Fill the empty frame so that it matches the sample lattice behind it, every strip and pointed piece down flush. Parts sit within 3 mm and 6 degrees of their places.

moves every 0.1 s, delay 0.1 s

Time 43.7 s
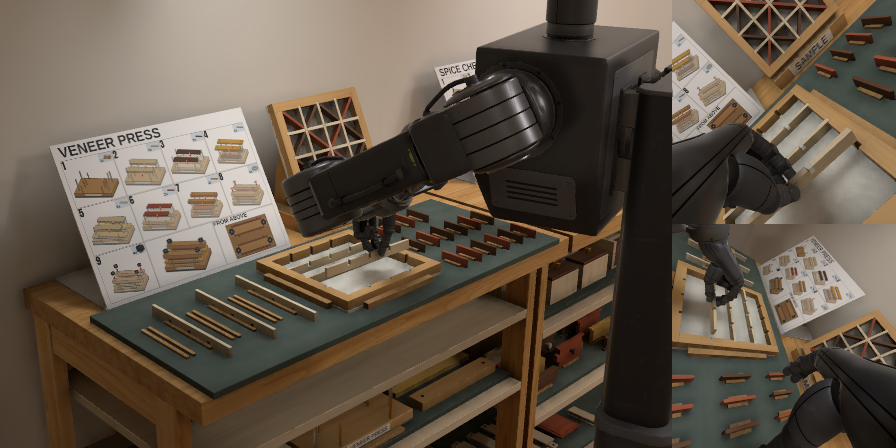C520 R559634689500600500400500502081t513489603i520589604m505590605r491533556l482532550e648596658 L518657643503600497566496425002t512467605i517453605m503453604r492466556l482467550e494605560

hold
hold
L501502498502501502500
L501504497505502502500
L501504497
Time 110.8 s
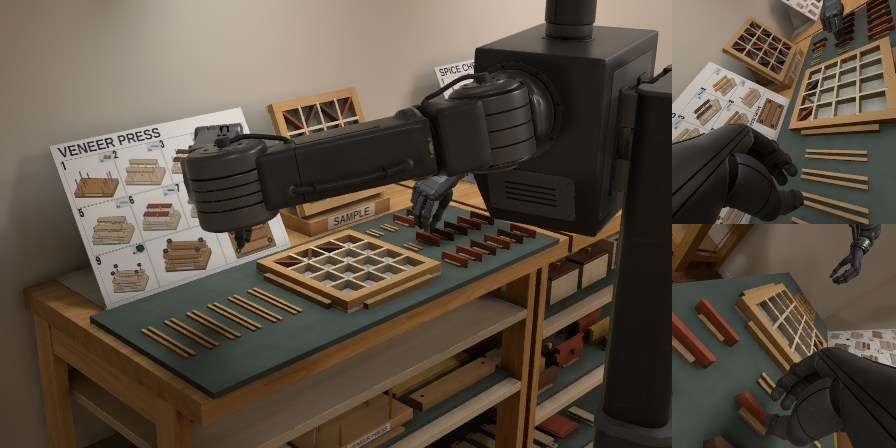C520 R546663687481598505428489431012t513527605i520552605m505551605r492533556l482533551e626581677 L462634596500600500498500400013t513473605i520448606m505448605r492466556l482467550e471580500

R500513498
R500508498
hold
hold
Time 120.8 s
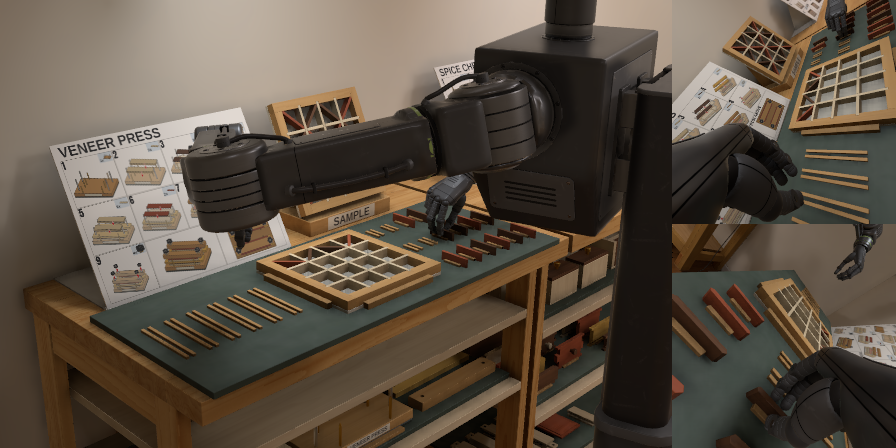C520 R553667694481598505429489431012t512527604i520551605m505551605r492533556l482533551e626582677 L462634596500600500498500400013t513473605i520448606m505448605r492466556l482467550e471580500

hold
Rt500502501i499498500m499498500
Rm499497499
Rt500503501i499498500m499497499
Rt500505500i499498500m499496499
Rt501506499i499497500
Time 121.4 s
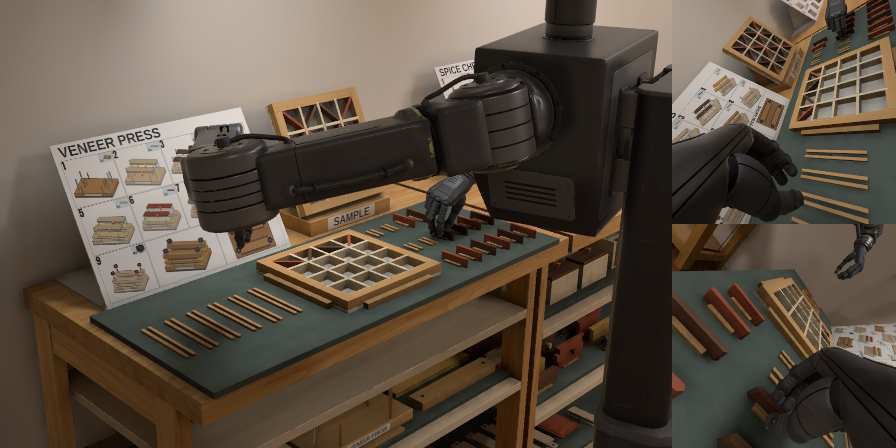C520 R553667694481598505429490431008t513528605i519550605m504549604r492533556l482533551e626583677 L462634596500600500498500400013t513473605i520448606m505448605r492466556l482467550e471580500

Ri499497499m500497499
Rt501506498i499496499m500496498
Rt501508498i500496499m501496498
Rt500509498i500496499m501496498
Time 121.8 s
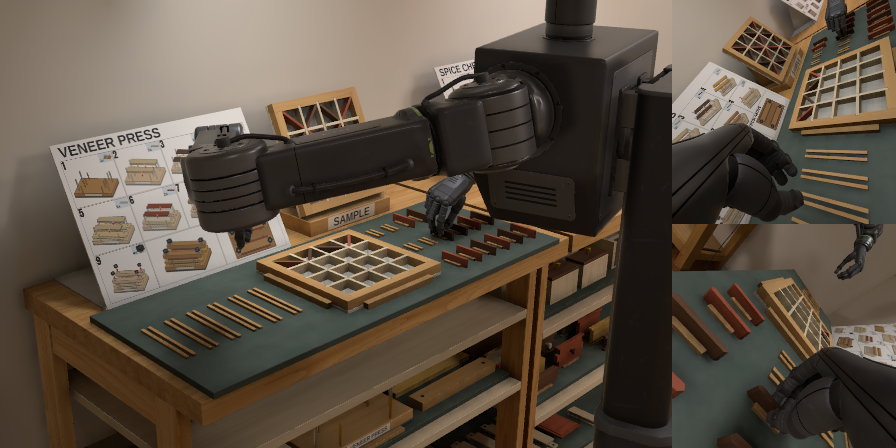C520 R553667694481598505429490431003t513531605i518547605m503547604r492533556l482533551e626583677 L462634596500600500498500400013t513473605i520448606m505448605r492466556l482467550e471580500

Ri500495498
Rm500496498
Rt499508497
hold
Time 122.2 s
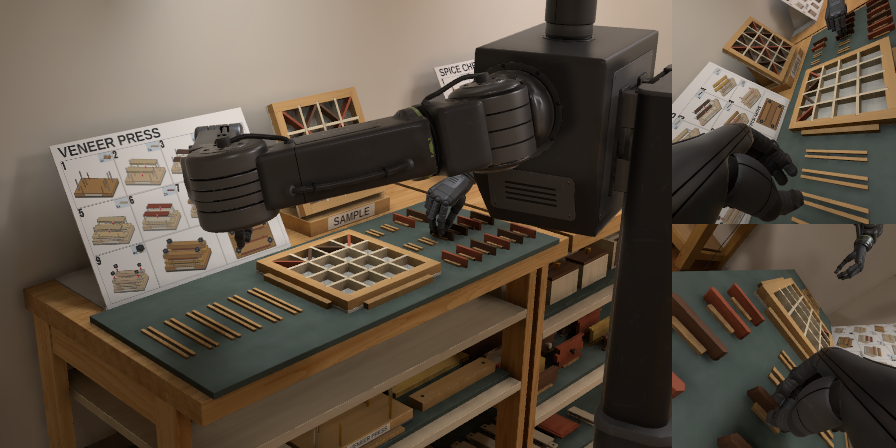C520 R553667694481598505429490431002t513532605i518546605m504546604r492533556l482533551e626583677 L462634596500600500498500400013t513473605i520448606m505448605r492466556l482467550e471580500

hold
R500494498
R500489498
R497483496501502500500
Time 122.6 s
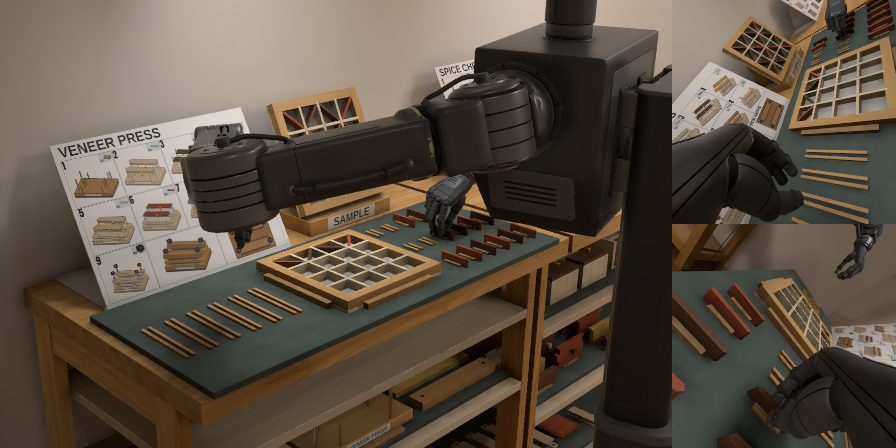C520 R553667694481598505429490431002t512531605i518546604m504546604r492533556l482533551e626582677 L462634596500600500498500400013t513473605i520448606m505448605r492466556l482467550e471580500

R493479492501504500500
R484477484501508500500
R475477477501511500500
R465482469502513500500
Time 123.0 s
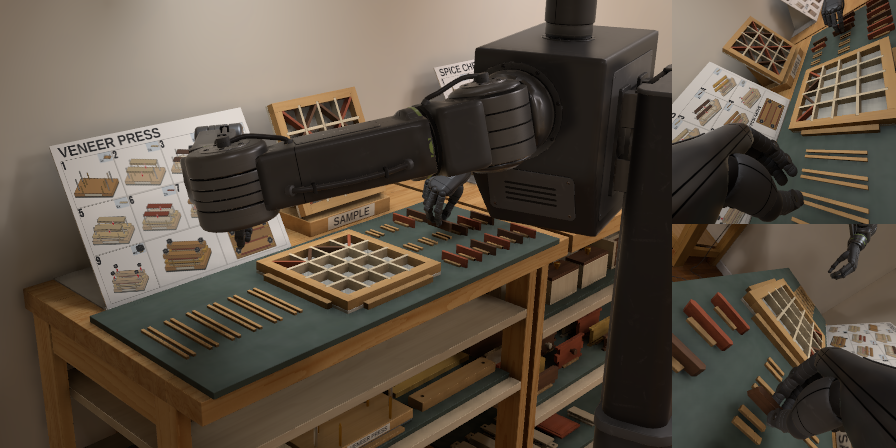C520 R551661692481598507425491434002t512531605i518546604m504546604r492533556l482533551e628578677 L462634596500600500498500400013t513473605i520448606m505448605r492466556l482467550e471580500

R458487462502514500500
R453492458502514500500
R450495457502514501500
R450497456502514501500e470521506
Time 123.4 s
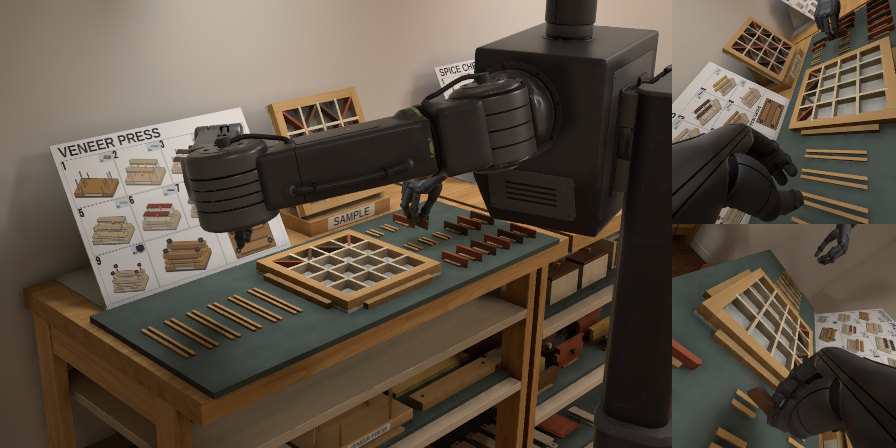C520 R538656681484598513416493447002t512531605i518546604m504546604r492533556l482533551e627579677 L462634596500600500498500400013t513473605i520448606m505448605r492466556l482467550e471580500

R450498456502514501500e465525505
R450498456502514501500
R450498457502515501500
R450498458503515501500
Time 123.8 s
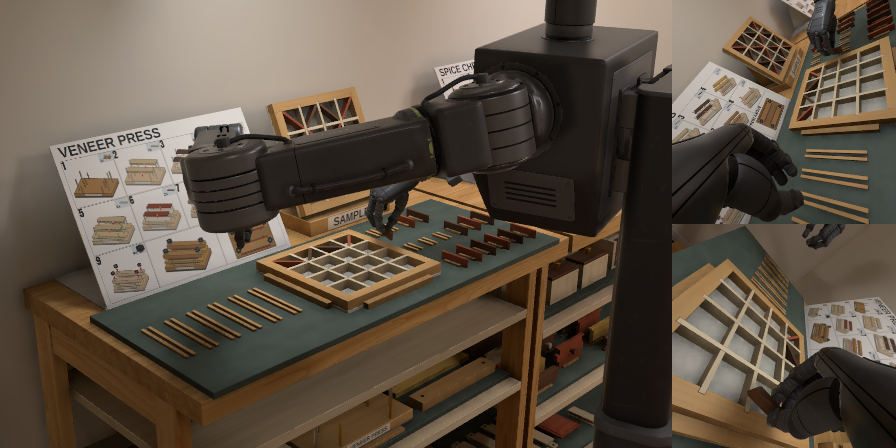C520 R520656666487598517408494460002t512531605i518546604m504546604r492533556l482533551e616587679 L461634596500600500498500400013t513473605i520448606m505448605r492466556l482467550e471580500

R451499459503515501500
R451500459503515501500
R452502459502515500500
R456505462502515500500
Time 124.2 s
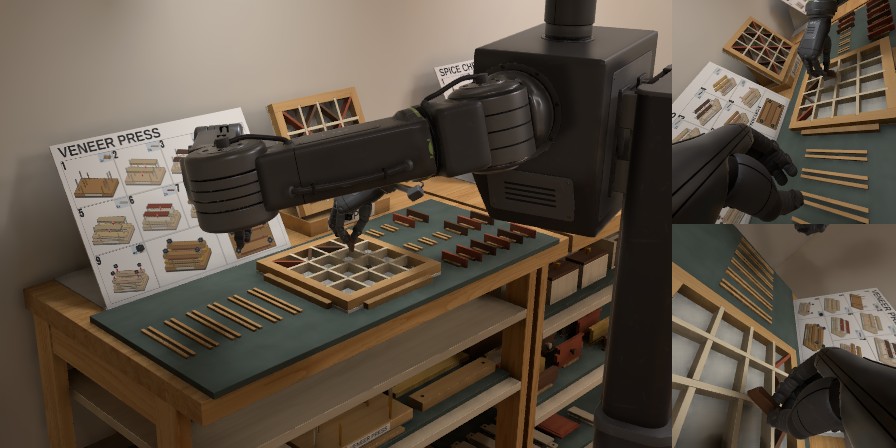C520 R503655652489597522403494476002t512531605i518546604m504546604r492533556l482533551e599601675 L461634596500600500498500400013t513473605i520448606m505448605r492466556l482467550e471580500

R463507466503514500500
R473508475503512500500
R482507483502510500500
R491505491
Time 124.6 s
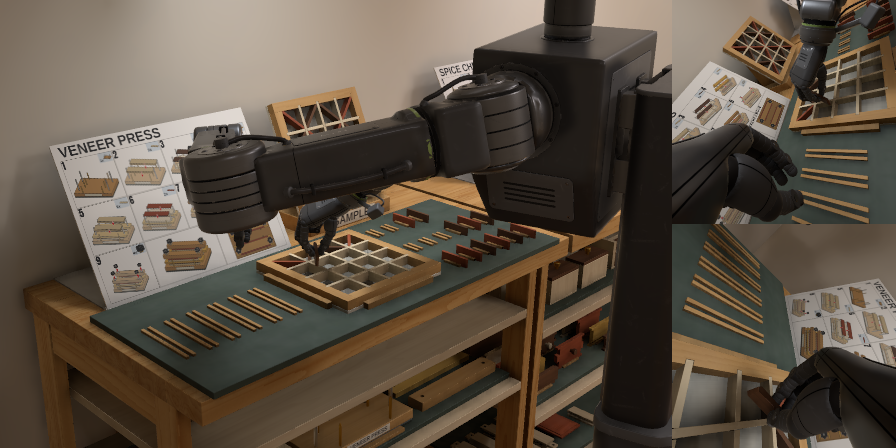C520 R489657640493596525400495492002t512531605i518546604m504546604r492533556l482533551e582612667 L461634596500600500498500400013t513473605i520448606m505448605r492466556l482467550e471580500

Re491501496
hold
hold
hold
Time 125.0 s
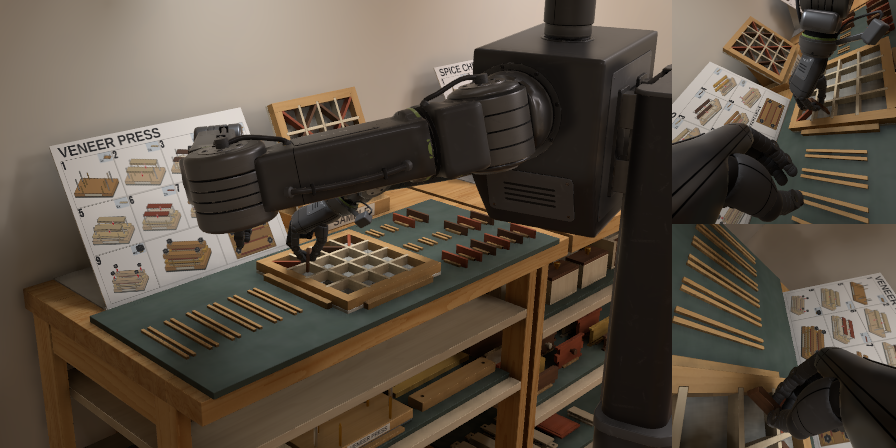C520 R486659638494596527400495498002t512531605i518546604m504546604r492533556l482533551e578614664 L461634596500600500498500400013t513473605i520448606m505448605r492466556l482467550e471580500

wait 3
R502500500
R503500500
hold
hold
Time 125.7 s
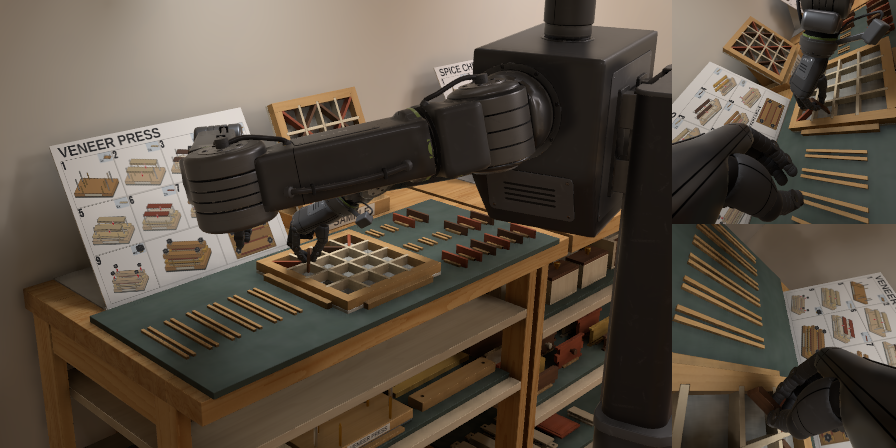C520 R487659638494596527400495498002t512531605i518546604m504546604r492533556l482533551e579614664 L461634596500600500498500400013t513473605i520448606m505448605r492466556l482467550e471580500

hold
R500501501501503500500
R499503501501505500500
R500505501
R501505500
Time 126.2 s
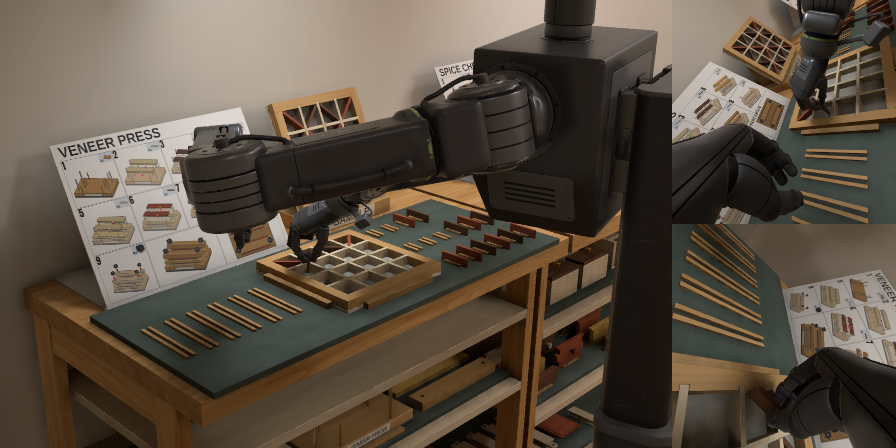C520 R487659638495596527400495500002t512531605i518546604m504546604r492533556l482533551e578615664 L461634596500600500498500400013t513473605i520448606m505448605r492466556l482467550e471580500

R501505499
R501504498
R501504498
R501504499
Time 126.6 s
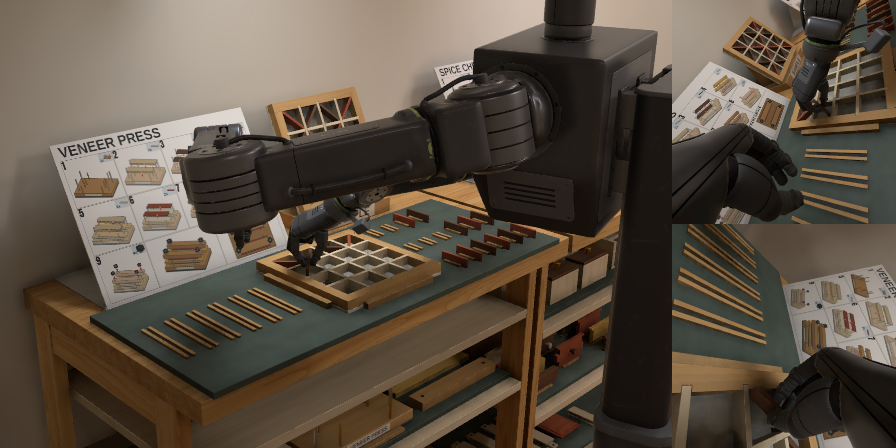C520 R487661638496596528400495502002t512531605i518546604m504546604r492533556l482533551e578616663 L461634596500600500498500400013t513473605i520448606m505448605r492466556l482467550e471580500

R501504500499500500500
R501504500497500500500
R501505501495500500500
R501507501494500501500
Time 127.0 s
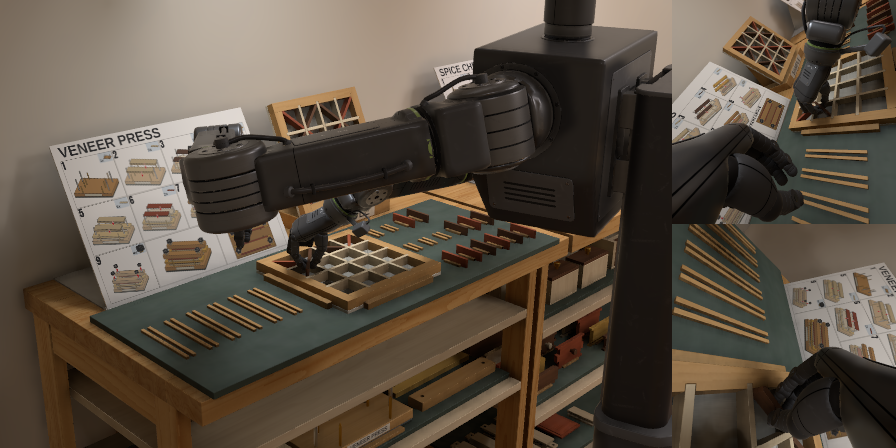C520 R487663638496596526400495502002t512531605i518546604m504546604r492533556l482533551e578616662 L461634596500600500498500400013t513473605i520448606m505448605r492466556l482467550e471580500

R501507502494500501500
R501507501495500500500
R501504501497500500500
R501502501
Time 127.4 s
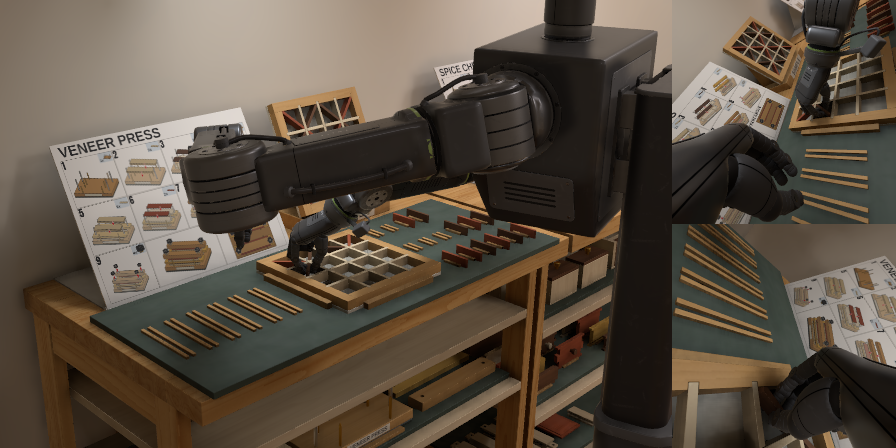C520 R487665639495598520400495502002t511531605i518546605m504546603r492533556l482533551e580616663 L461634596500600500498500400013t513473605i520448606m505448605r492466556l482467550e471580500

Rt501506498m500498499
Rt502509497
Rt502510497
Ri499497499m500497499
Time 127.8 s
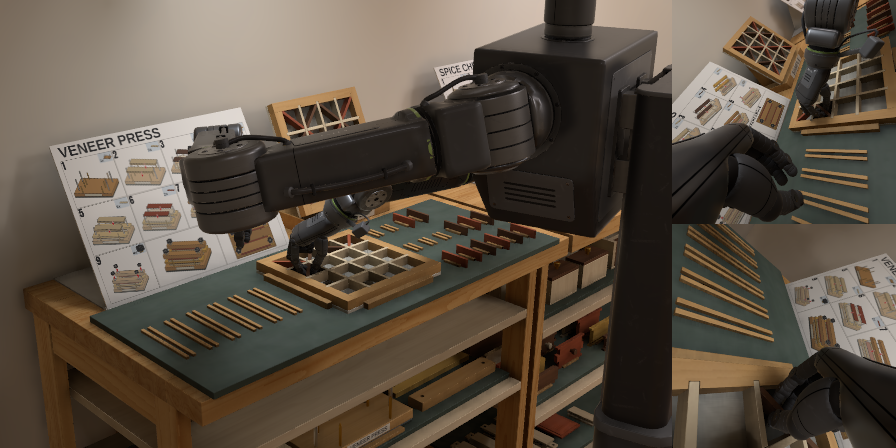C520 R486666639495598519400495502002t511531605i518546604m503546603r492533556l482533551e580616663 L461634595500600500498500400013t513473605i520448606m505448605r492466556l482467550e471580500

Rt501505499i500498500m500498500
R502500500t500499500i500499500m500499500
Rt500498500i500501500m500501500
Rt500498500
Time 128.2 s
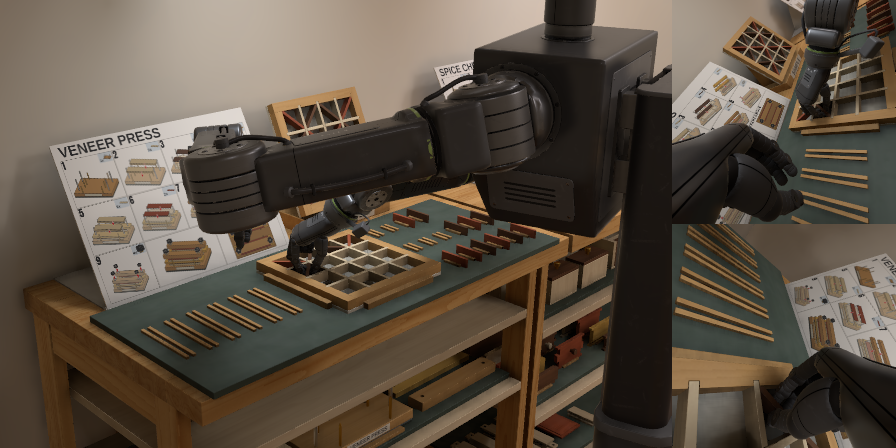C520 R487666639495598519400495502003t512531605i518547605m503547604r492533556l482533551e580616663 L461634596500600500498500400013t513473605i520448606m505448605r492466556l482467550e471580500

R502497500t500498500i500502500m500502500
R502493500t500498500i500502500m500502500
R503487500t500498500m500502500
R504483500500499500500
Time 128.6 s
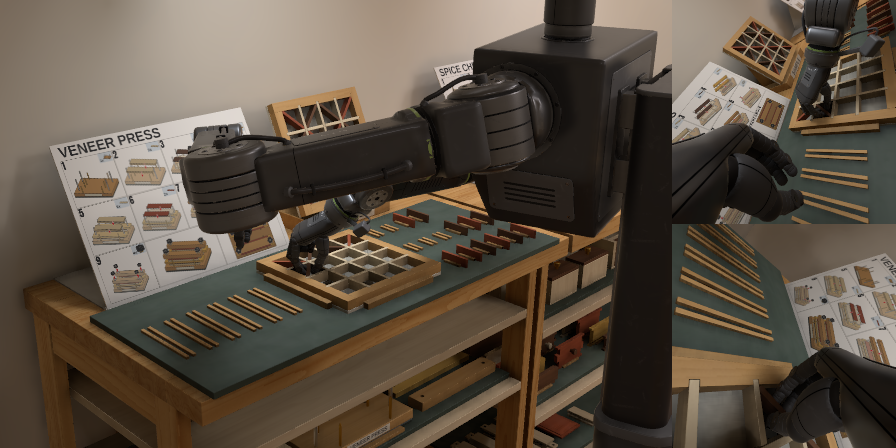C520 R487665639496598519400495503008t511529605i518549605m503549604r492533556l482533551e580616663 L461634596500600500498500400013t513473605i520448606m505448605r492466556l482467550e471580500

R510479502500497500500t501498500i501501500
R521477505499493501500i501501500m501501501
R535480511499489501500i501502500
R548488514499485501500i501502500m502501501
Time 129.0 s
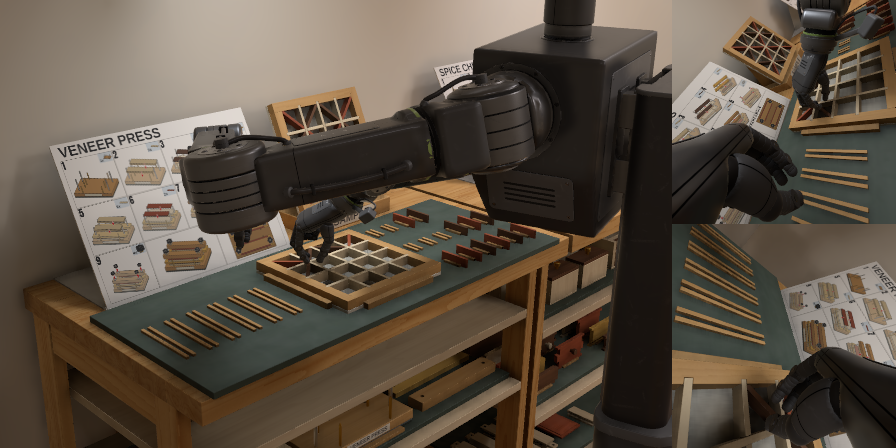C520 R490659640494598518400494499011t512527605i519550605m503550604r492533556l482533551e583613666 L461634596500600500498500400013t513473605i520448606m505448605r492466556l482467550e471580500

R557495517500483501500m501501501
R561498518499482501500t500501500
R562499518499482500500
R562499518499482500500
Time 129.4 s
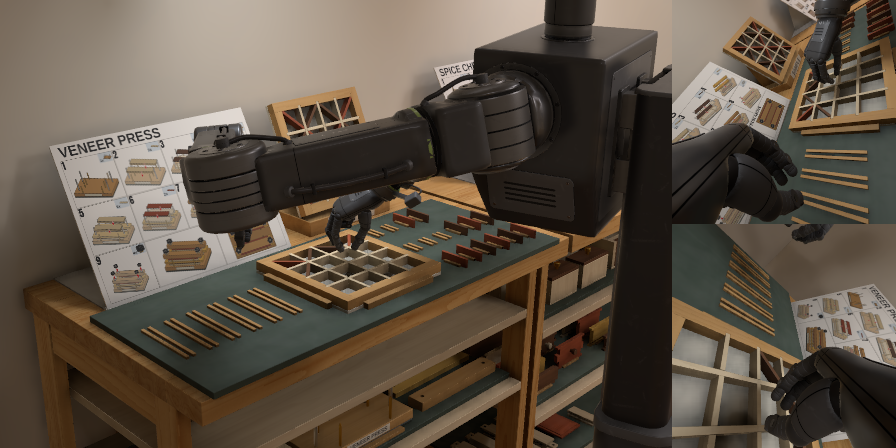C520 R507656645490598516402493481013t512526605i520552605m505551605r492533556l482533551e602604674 L462634596500600500498500400013t513473605i520448606m505448605r492466556l482467550e471580500

R562501518499482500500
R562502518499482500500
R562504518499482500500
R561507518499482501500
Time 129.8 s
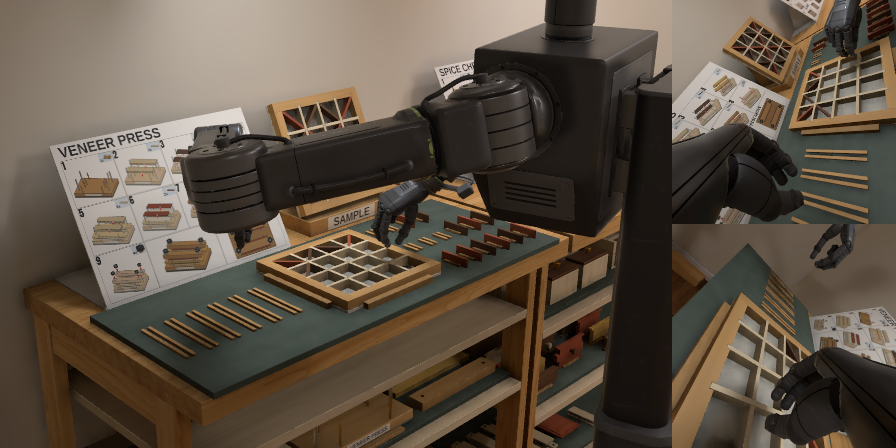C520 R528656651486598513409492460012t512527605i520552605m505552605r492533556l482533551e621587677 L462634596500600500498500400013t513473605i520448606m505448605r492466556l482467550e471580500

R557509518499483501500
R551510518499483501500
R542509515499484501500
R530508511499487501500
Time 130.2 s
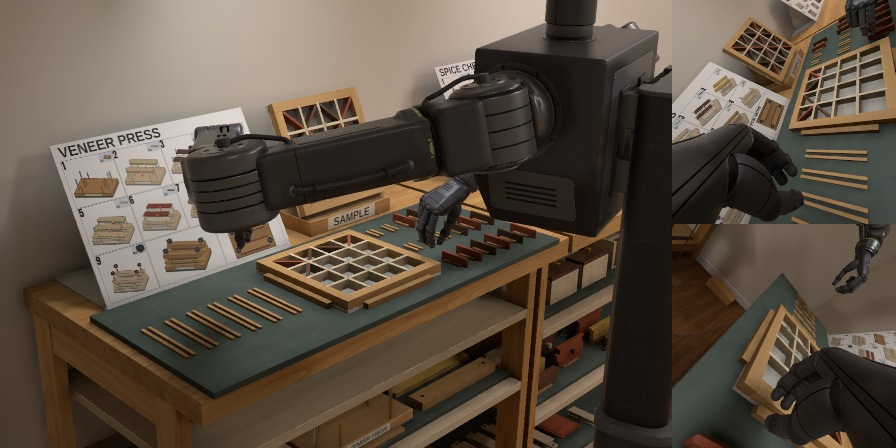C520 R548659657483598509419491441012t512527605i520552605m505552605r492533556l482533551e632574675 L462634596500600500498500400013t513473605i520448606m505448605r492466556l482467550e471580500

R519505506500491501500
R510503503500495501500
hold
hold
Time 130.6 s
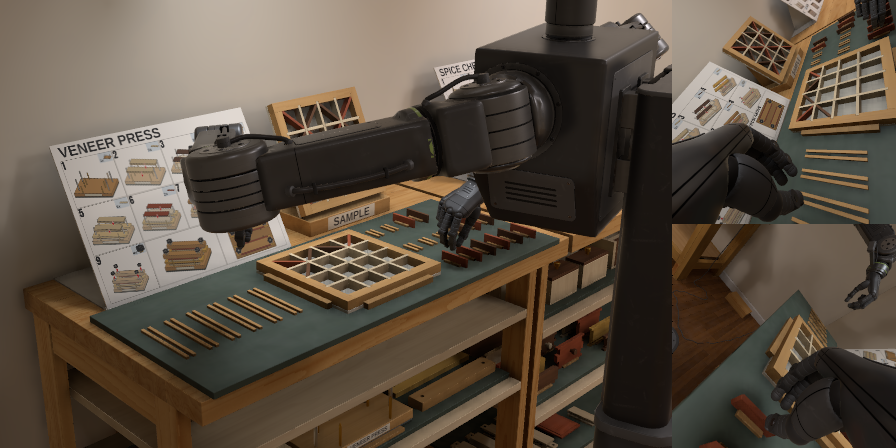C520 R556661660481598506428490432012t512527605i520552605m505552605r492533556l482533551e635571674 L462634596500600500498500400013t513473605i520448606m505448605r492466556l482467550e471580500

hold
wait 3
R500499499
R500499498
hold
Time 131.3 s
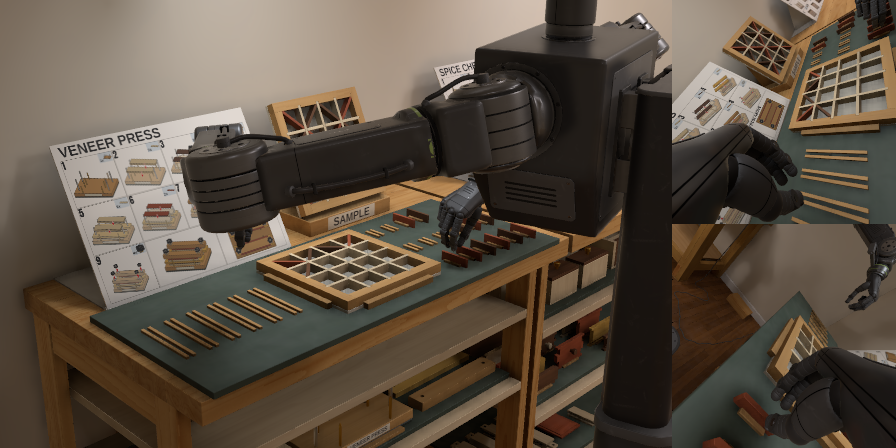C520 R556661660481598505428490431012t512527605i520552605m505552605r492533556l482533551e635571674 L462634596500600500498500400013t513473605i520448606m505448605r492466556l482467550e471580500

hold
R500499499
hold
hold
R500507499
